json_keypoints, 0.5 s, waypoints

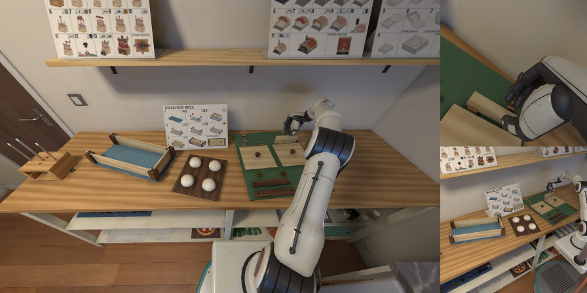R 805 -314 990, 0 0 -100, 100 9 0, 26, tips 22 43 176, 33 90 178, 9 90 178, -14 57 94, -30 56 85. Base. Head 0 44. Camera 25 155 1615, 72 0 -70, 0 -100 0
{"arm": {"points": [805.5, -313.5, 1110.0, 782.4, -315.5, 990.1, 827.8, -311.5, 990.0], "thumb": [21.5, 43.3, 176.1], "index": [33.4, 90.5, 178.0], "middle": [8.6, 89.9, 177.9], "ring": [-14.0, 57.1, 93.5], "little": [-29.9, 55.8, 84.9]}, "base": [0.0, 0.0, 0.000], "head": [0.001, 0.767]}

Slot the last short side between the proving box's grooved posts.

{"arm": {"points": [808.1, -306.8, 1065.6, 779.7, -309.8, 946.9, 825.3, -305.4, 944.7], "thumb": [21.6, 43.1, 176.1], "index": [34.2, 90.2, 177.7], "middle": [8.6, 89.8, 178.0], "ring": [-14.1, 57.8, 93.7], "little": [-29.5, 55.8, 85.1]}, "base": [0.0, 0.1, 0.000]}
